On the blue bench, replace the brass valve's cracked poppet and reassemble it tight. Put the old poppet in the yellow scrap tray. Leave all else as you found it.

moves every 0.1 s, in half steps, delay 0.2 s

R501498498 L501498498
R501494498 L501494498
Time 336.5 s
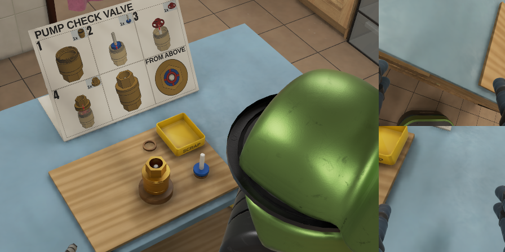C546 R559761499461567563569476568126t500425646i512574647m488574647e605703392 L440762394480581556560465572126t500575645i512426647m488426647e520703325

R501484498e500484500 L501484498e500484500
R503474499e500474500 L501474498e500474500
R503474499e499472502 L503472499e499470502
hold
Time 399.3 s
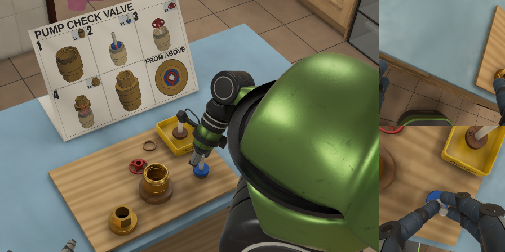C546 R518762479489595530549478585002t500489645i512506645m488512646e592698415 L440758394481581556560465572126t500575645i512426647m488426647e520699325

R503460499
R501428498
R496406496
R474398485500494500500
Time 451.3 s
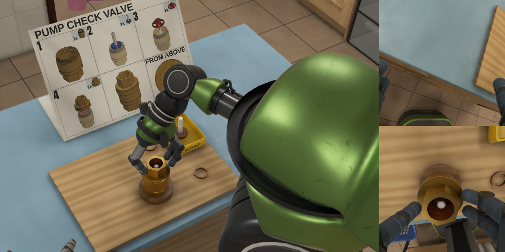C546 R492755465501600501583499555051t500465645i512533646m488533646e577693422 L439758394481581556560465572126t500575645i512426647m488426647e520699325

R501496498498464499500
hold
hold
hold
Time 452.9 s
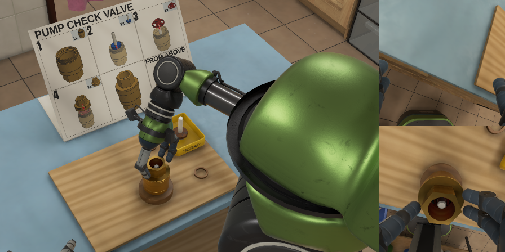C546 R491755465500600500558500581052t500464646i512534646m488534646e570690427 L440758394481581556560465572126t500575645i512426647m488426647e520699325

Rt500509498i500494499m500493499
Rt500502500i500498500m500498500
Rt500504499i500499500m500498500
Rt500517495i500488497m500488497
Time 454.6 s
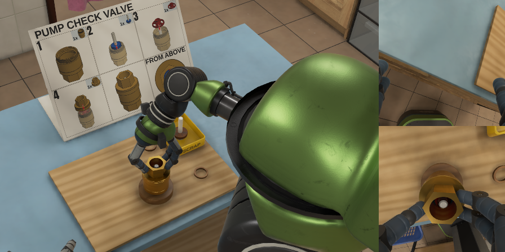C546 R491755465501600500593499538034t500473644i512525646m488525646e578694421 L439758394481581556560465572126t500575645i512426647m488426647e520699325

R502498501500518500500
hold
R504498502
hold
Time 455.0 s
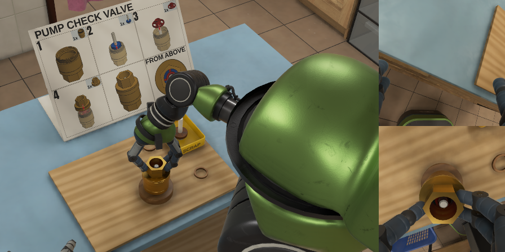C546 R491755465501600500597499524034t500473644i512525646m488525646e579694419 L439758394481581556560465572126t500575645i512426647m488426647e520699325

hold
R503498499500500500500
hold
hold
Ri500474490
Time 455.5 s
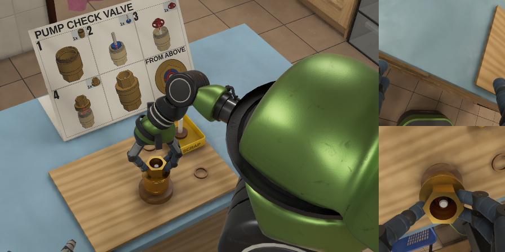C546 R491755465501600500597499524034t500474644i512525646m488524646e579695419 L439758394481581556560465572126t500575645i512426647m488426647e520699325

Rt500521493i500483495m500485495
R504498502499500502500t500504499i500497499m500497499
R505498503499496502500t500499500i500501500m500501500
R504498502499492502500t500498500i500502500m500502500
R504498502501490503500t500497500i500503500m500503500
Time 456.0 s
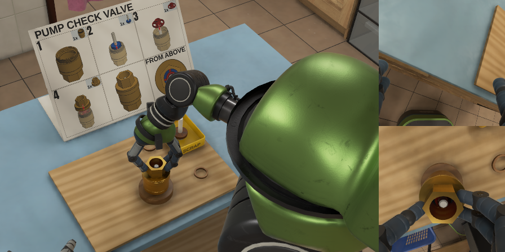C546 R491755465501600500597499525037t500472645i512526646m488525646e579694420 L440758394481581556560465572126t500575645i512426647m488426647e520699325

R504498502502490501500t500495500i500507500m500508500
R504492502502492501500t500490500i500510500m500513500
R503476499503494504500t500491500m500510500
R508454502507498508500t500495500m500505500
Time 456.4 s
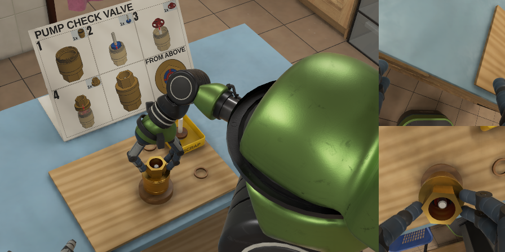C546 R491755465500600501595500530047t500467645i512531646m488531646e579694420 L440758394481581556560465572126t500575645i512426647m488426647e520699325

R525436508513498515500t500499501
R552432521517500520500
R581446538521500521500
R603466549521500521500
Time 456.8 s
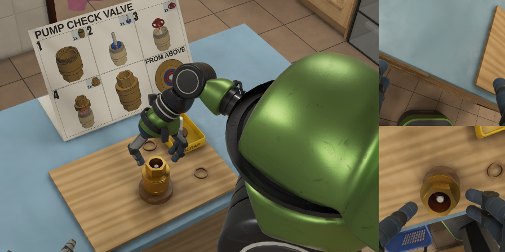C546 R492749466496600504595503531060t500460645i512537646m488538646e581695418 L439758394481581556560465572126t500575645i512426647m488426647e520699325

R611480555519500521500
R602488551518500518500
R582492541515500514500
R557494529511500510500
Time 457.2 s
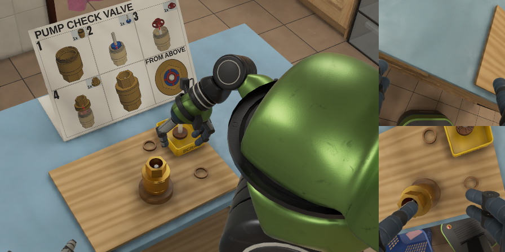C546 R508742474482597515594512532060t500461646i512537646m488538646e594698412 L440758394481581556560465572126t500575645i512426647m488426647e520699325

R533496514
hold
hold
hold
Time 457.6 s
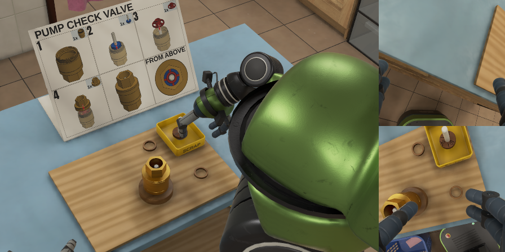C546 R516741479477595521593516533060t500461646i512538646m488538646e600699407 L440758394481581556560465572126t500575645i512426647m488426647e520699325

hold
hold
hold
hold
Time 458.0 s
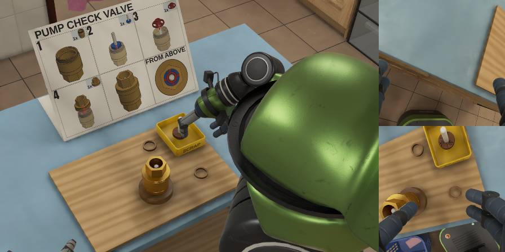C546 R517741479477595521593515533060t500461646i512538646m488538646e600699407 L440758394481581556560465572126t500575645i512426647m488426647e520699325

hold
hold
hold
hold
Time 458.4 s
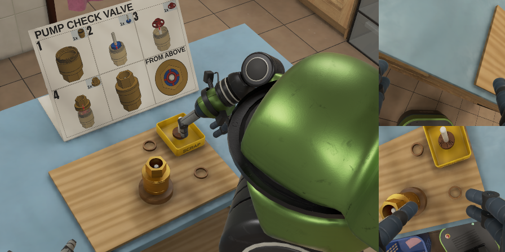C546 R517741479477595521593515533060t500461646i512538646m488538646e600699407 L440758394481581556560465572126t500575645i512426647m488426647e520699325

done
